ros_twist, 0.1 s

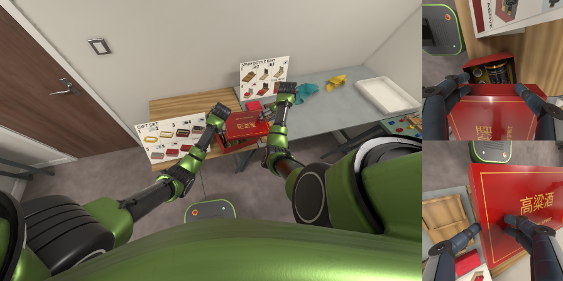R 581 -412 1011, 0 42 -91, -2 91 42, 40, tips 0 -29 145, 12 28 146, -12 28 147. L 577 -140 998, 1 -10 -100, 99 -10 2, 76, tips 0 47 145, 12 -47 147, -12 -45 147. Base. Camera 97 -11 1728, 47 -6 -88, -13 -99 0

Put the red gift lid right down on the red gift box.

right_twist: {linear: {x: 0.003, y: 0.000, z: -0.002}, angular: {x: 0.00, y: 0.00, z: 0.00}}
right_gripper: {position: 0.025}
right_thumb: {thumb_x: 0.000, thumb_y: -0.015, thumb_z: -0.001}
right_index: {index_x: 0.000, index_y: 0.000, index_z: 0.000}
right_middle: {middle_x: 0.000, middle_y: 0.000, middle_z: 0.000}
left_twist: {linear: {x: 0.003, y: 0.000, z: -0.002}, angular: {x: 0.00, y: 0.00, z: 0.00}}
left_gripper: {position: 0.079}
left_thumb: {thumb_x: 0.000, thumb_y: 0.000, thumb_z: 0.000}
left_index: {index_x: 0.000, index_y: 0.000, index_z: 0.000}
left_middle: {middle_x: 0.000, middle_y: 0.000, middle_z: 0.000}
cmd_vel: {linear: {x: 0.000, y: 0.000}, angular: {z: 0.00}}
